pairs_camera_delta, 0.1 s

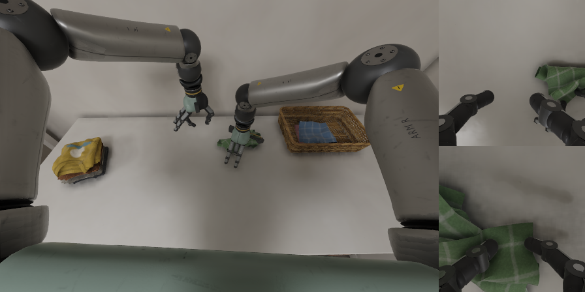R 95 13 738, 1 59 81, -44 72 -53, 29, tips 0 -25 145, 23 99 132, 0 22 146, -23 99 132. L -82 -100 658, 5 60 80, 98 -20 9, 40, tips 0 30 145, 23 -102 129, 0 -28 146, -23 -102 129. Base. Camera 614, 0 -61 -79

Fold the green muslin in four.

R: position x=+0 y=+2 z=+4 rotation rx=+0.1 ry=+0.0 rz=+0.1 grip=+1 thumb thumb_x=+0 thumb_y=+0 thumb_z=+0 index index_x=+0 index_y=+4 index_z=-4 middle middle_x=+0 middle_y=+1 middle_z=+0 ring ring_x=+0 ring_y=+4 ring_z=-4 | L: position x=+0 y=+0 z=+0 grip=+1 thumb thumb_x=+0 thumb_y=+0 thumb_z=+0 index index_x=+0 index_y=+0 index_z=+0 middle middle_x=+0 middle_y=+0 middle_z=+0 ring ring_x=+0 ring_y=+0 ring_z=+0 | base forward=+0 left=+0 turn_left=+0.0
